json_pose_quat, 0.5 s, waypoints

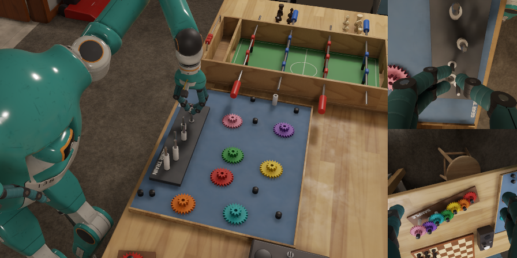R 334 -250 251, 16 23 -96, -17 96 20, 126, tips 0 -75 146, 12 74 147, -12 74 147. L 327 378 84, 0 5 -100, -96 -28 -1, 5, tips 0 13 146, 12 -9 147, -12 -10 146. Base. Camera 855 -462 952, -38 61 -70, 85 53 0
{"right": {"position": [0.334, -0.250, 0.251], "rotation": [0.090, -0.075, 0.987, 0.110], "gripper": 0.126, "thumb": [0.000, -0.075, 0.146], "index": [0.012, 0.074, 0.147], "middle": [-0.012, 0.074, 0.147]}, "left": {"position": [0.327, 0.378, 0.084], "rotation": [0.019, -0.800, 0.600, 0.015], "gripper": 0.005, "thumb": [0.000, 0.013, 0.146], "index": [0.012, -0.009, 0.147], "middle": [-0.012, -0.010, 0.146]}, "base": [0.000, 0.000, 0.000]}

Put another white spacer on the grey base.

{"right": {"position": [0.333, -0.250, 0.251]}, "left": {"position": [0.327, 0.378, 0.048], "gripper": 0.000, "thumb": [0.000, 0.009, 0.145], "index": [0.012, -0.006, 0.146], "middle": [-0.012, -0.007, 0.145]}}
